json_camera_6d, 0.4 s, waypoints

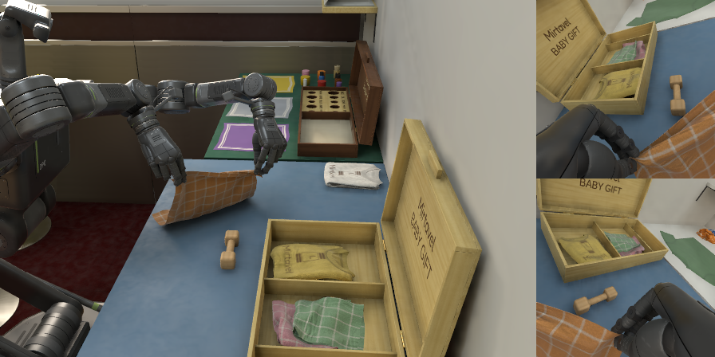R -214 3 1258, 20 81 56, 53 39 -75, 0, tips 15 40 125, 25 48 125, 6 46 125, -10 43 56, -22 42 51. L -24 -24 1387, -20 91 36, -48 -41 78, 0, tips 13 -38 125, 24 -49 125, 7 -51 126, -10 -43 56, -22 -42 51. Base. Camera 1561, -1 -88 -47
{"right": {"position": [-0.214, 0.003, 1.258], "rotation": [0.827, -0.443, 0.346, 0.526, 0.392, -0.755], "gripper": 0.000, "thumb": [0.015, 0.040, 0.125], "index": [0.025, 0.048, 0.125], "middle": [0.006, 0.046, 0.125], "ring": [-0.010, 0.043, 0.056], "little": [-0.022, 0.042, 0.051]}, "left": {"position": [-0.024, -0.024, 1.387], "rotation": [-0.854, 0.012, -0.520, -0.478, -0.411, 0.776], "gripper": 0.000, "thumb": [0.013, -0.038, 0.125], "index": [0.024, -0.049, 0.125], "middle": [0.007, -0.051, 0.126], "ring": [-0.010, -0.043, 0.056], "little": [-0.022, -0.042, 0.051]}, "base": [0.000, 0.000, 0.000]}

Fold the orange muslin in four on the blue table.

{"right": {"position": [-0.200, 0.038, 1.250], "rotation": [0.825, -0.446, 0.346, 0.526, 0.383, -0.760], "gripper": 0.000, "thumb": [0.020, 0.074, 0.107], "index": [0.018, 0.032, 0.117], "middle": [0.004, 0.032, 0.115], "ring": [-0.010, 0.043, 0.056], "little": [-0.021, 0.041, 0.051]}, "left": {"position": [-0.010, 0.009, 1.380], "rotation": [-0.857, 0.013, -0.515, -0.477, -0.397, 0.784], "gripper": 0.000, "thumb": [0.017, -0.057, 0.118], "index": [0.021, -0.041, 0.122], "middle": [0.006, -0.043, 0.121], "ring": [-0.010, -0.043, 0.056], "little": [-0.021, -0.042, 0.051]}, "base": [0.000, 0.000, 0.000]}
